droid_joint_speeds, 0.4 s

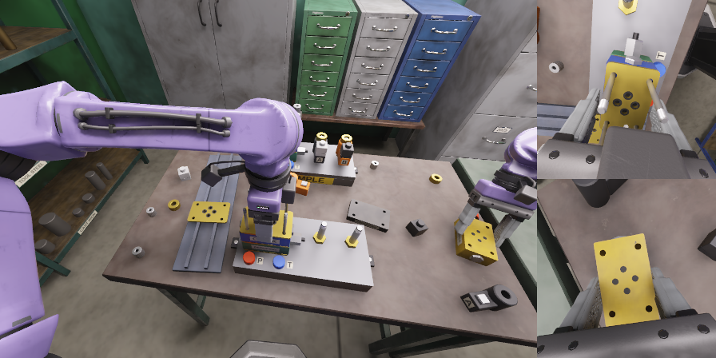R joints 131 65 34 79 -13 -126 70, 428 -470 32, -43 18 -88, 38 93 0, 62. L joints 123 28 81 114 -29 -102 21, 366 27 133, 0 1 -100, -100 6 0, 68. Torso joints 642. Base. Camera 129 6 516, 67 5 -74, 8 -100 0

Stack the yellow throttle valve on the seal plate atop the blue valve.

[0.32, -0.14, 0.01, 0.39, 0.27, -0.29, 0.21, 0.45, 0.29, 0.11, 0.07, -0.21, 0.49, -0.37, -0.03, 0.18, -0.001, 0.000, 0.000, 0.000]
